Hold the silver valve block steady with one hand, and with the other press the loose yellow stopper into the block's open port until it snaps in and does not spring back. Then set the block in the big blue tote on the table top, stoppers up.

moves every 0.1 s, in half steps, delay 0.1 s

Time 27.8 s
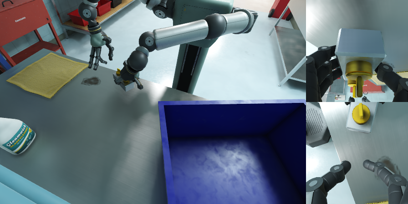C551 R445630423522597488443503418020t500481645i523601631m500518646r477601631e445549506 L469644399465584541422497438049t500534644i523468646m500468646r477469647e568573408

L519470492500496502500
L532448479500492502500
R507496503 L546428464500488502500
L555418460502486500500
L560408455500484500500
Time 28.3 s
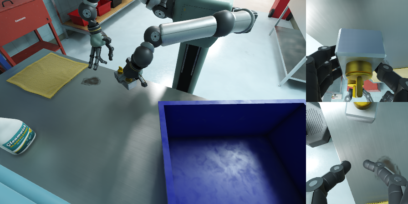C551 R445630424522597488443503418020t500481645i523601631m500518646r477601631e445549506 L474636394462584539425497434049t500534644i523468646m500468646r477468647e575567403

L562402454500484502500
L562400452502484502500
L562402452502484500500
L563404450500482500500
L567408447500482502500
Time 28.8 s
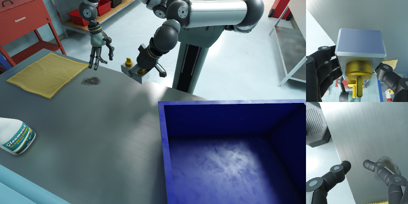C551 R445630424522597488443503418020t500481645i523601631m500518646r477601631e445549506 L489611380457584533437497423049t500534644i523468646m500468646r477468647e591553397

L574418442500482502500
L580430434500482500500
L586450431502482500500
L587464427500482502500
L590480424500482502500
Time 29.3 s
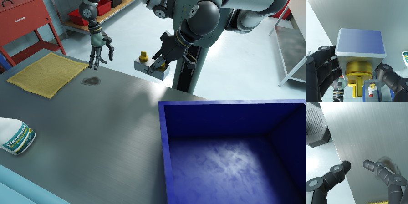C551 R445630424522597488443503418020t500481645i523601631m500518646r477601631e445549506 L511592360451584524453497412048t500534644i523468646m500468646r477468647e608543396

L593488425500482500500
L593494425500482500500
L591492426500482500500
L590492424500482500500
L590492424500484502500
